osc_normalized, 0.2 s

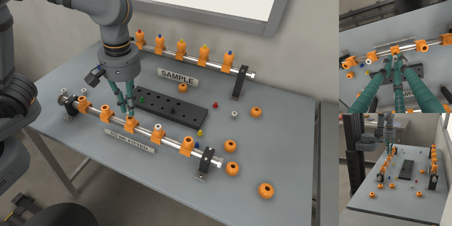R 371 -304 137, 1 0 -100, -47 88 0, 18. Base. Camera -5 -618 600, 64 30 -71, 43 -90 1

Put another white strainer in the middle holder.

[-0.005, 0.003, -0.054, 0.000, 0.000, 0.000, 0.75, 0.000, 0.000, 0.000]
